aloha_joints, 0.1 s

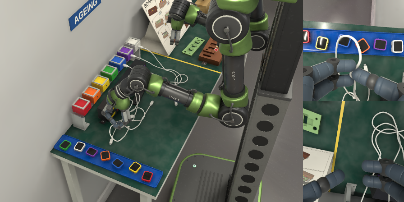R joints 0 -22 131 -39 -95 -105, 338 -288 157, 8 1 -100, -15 99 0, 23, tips 0 -21 129, 12 19 130, -12 19 130. L joints 3 -16 125 -5 -66 159, 430 293 162, 6 32 -95, 98 -19 0, 0, tips 0 6 129, 12 -5 131, -12 -5 131. Torso joints 777. Base. Camera 36 1174 1292, 19 -67 -72, -96 -27 0
[0.053, -0.283, 2.185, -0.096, -1.149, 2.783, 0.00, 0.000, 0.006, 0.129, 0.012, -0.005, 0.131, -0.012, -0.005, 0.131, 0.001, -0.392, 2.282, -0.677, -1.660, -1.839, 0.18, 0.000, -0.021, 0.129, 0.012, 0.019, 0.130, -0.012, 0.019, 0.130, 0.777, 0.000, 0.000, 0.000]

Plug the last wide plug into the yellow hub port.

[0.079, -0.348, 2.165, -0.078, -1.069, 2.788, 0.00, 0.000, 0.001, 0.126, 0.012, -0.001, 0.129, -0.012, 0.000, 0.128, 0.001, -0.392, 2.282, -0.677, -1.660, -1.839, 0.18, 0.000, -0.021, 0.129, 0.012, 0.019, 0.130, -0.012, 0.019, 0.130, 0.777, 0.000, 0.000, 0.000]
